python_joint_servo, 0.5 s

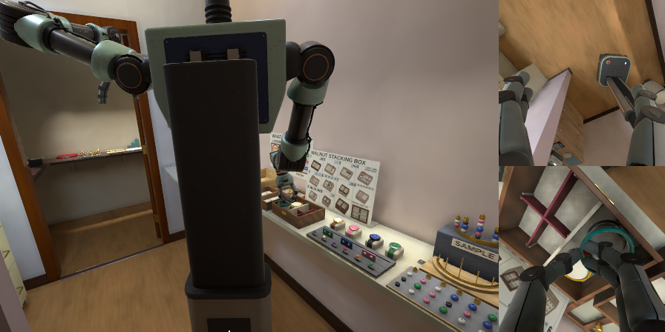R joints 19 -7 64 -20 -88 -72, 500 -234 79, -6 -24 -97, 22 94 -25, 2, tips 0 -9 145, 12 10 146, -12 9 146. L joints 12 115 104 -63 96 -77, 385 489 612, 0 0 -100, 0 -100 0, 126, tips 0 75 145, 12 -74 147, -12 -74 147. Torso joints 935. Base. Camera -601 -89 569, 96 5 -26, 4 -100 -5
right.servo_j([0.337, -0.122, 1.110, -0.357, -1.528, -1.261])
right.gripper.move(0.002)
right.move_thumb(0.000, -0.009, 0.145)
right.move_index(0.012, 0.010, 0.146)
right.move_middle(-0.012, 0.009, 0.146)
left.servo_j([0.210, 2.002, 1.811, -1.105, 1.675, -1.352])
left.gripper.move(0.126)
left.move_thumb(0.000, 0.075, 0.145)
left.move_index(0.012, -0.074, 0.147)
left.move_middle(-0.012, -0.074, 0.147)
torso.move(0.935)
base.move(0.000, 0.000, 0.000)

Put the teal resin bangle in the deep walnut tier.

right.servo_j([0.363, -0.122, 0.994, -0.373, -1.449, -1.225])
right.gripper.move(0.000)
right.move_thumb(0.000, 0.002, 0.140)
right.move_index(0.012, 0.001, 0.142)
right.move_middle(-0.012, 0.001, 0.143)
left.servo_j([0.212, 2.001, 1.812, -1.106, 1.677, -1.351])
